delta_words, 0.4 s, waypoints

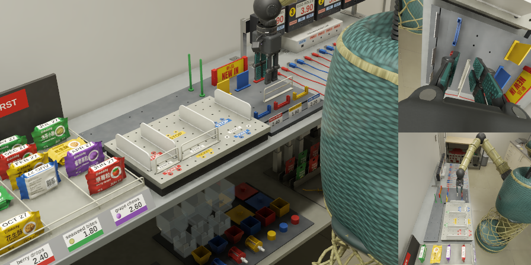R 177 889 1781, -1 100 -1, -66 1 76, 32. Camera 975, -2 52 85, 100 4 0

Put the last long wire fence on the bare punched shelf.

R right 47 down 30 away 67 tipaway 0
